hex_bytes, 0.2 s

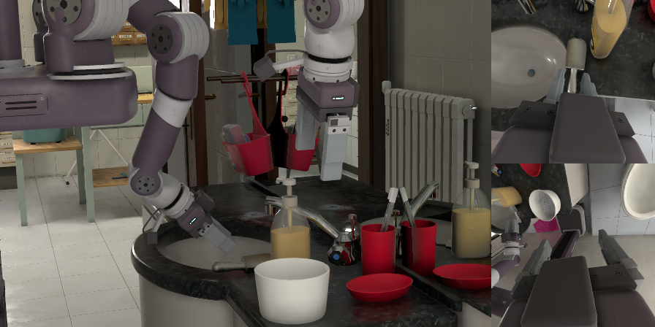R 99 194 1169, -8 96 27, 27 28 -92, 94. L -55 431 1595, 64 68 35, 26 23 -94, 34. Camera 1377, -1 17 99, 100 3 0

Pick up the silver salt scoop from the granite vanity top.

80080080080080080000072E82C86D80D7CF806A49
